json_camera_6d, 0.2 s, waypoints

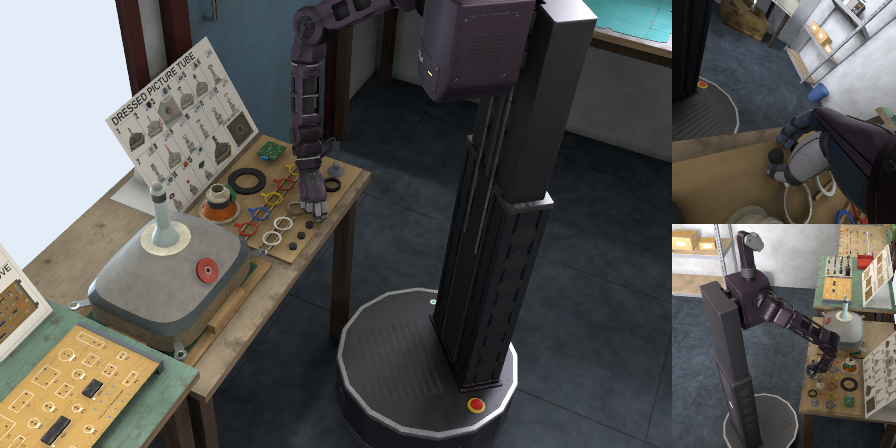R -46 -29 1953, -3 71 70, 23 69 -69, 29, tips 13 19 104, 20 60 105, 5 60 105, -8 34 55, -18 33 50. Base. Camera 2067, 3 -72 -70
{"arm": {"position": [-0.046, -0.029, 1.953], "rotation": [0.972, -0.139, 0.188, 0.231, 0.686, -0.690], "gripper": 0.029, "thumb": [0.013, 0.019, 0.104], "index": [0.020, 0.060, 0.105], "middle": [0.005, 0.060, 0.105], "ring": [-0.008, 0.034, 0.055], "little": [-0.018, 0.033, 0.050]}, "base": [0.000, 0.000, 0.000]}

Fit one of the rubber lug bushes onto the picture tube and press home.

{"arm": {"position": [-0.046, -0.028, 1.954], "rotation": [0.972, -0.138, 0.188, 0.231, 0.686, -0.690], "gripper": 0.029, "thumb": [0.012, 0.019, 0.104], "index": [0.020, 0.060, 0.105], "middle": [0.005, 0.060, 0.105], "ring": [-0.008, 0.034, 0.056], "little": [-0.018, 0.033, 0.050]}, "base": [0.000, 0.000, 0.000]}
